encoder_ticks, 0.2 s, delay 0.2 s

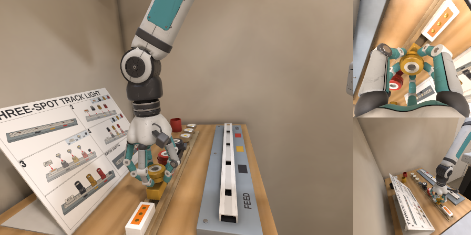R joints -16 43 103 0 34 22, 568 151 75, 0 0 -100, 100 -10 0, 50, tips 0 -33 146, 31 -10 145, 20 26 146, -19 27 146, -32 -11 146. Torso joints 760. Base. Camera 314 497 318, 45 -86 -25, -89 -45 -8
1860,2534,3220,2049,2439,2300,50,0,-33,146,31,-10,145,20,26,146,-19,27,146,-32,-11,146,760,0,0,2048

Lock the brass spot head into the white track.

1882,2432,3261,2047,2500,2204,36,0,-11,135,3,-1,131,1,2,130,-1,2,130,-3,-1,129,760,0,0,2048
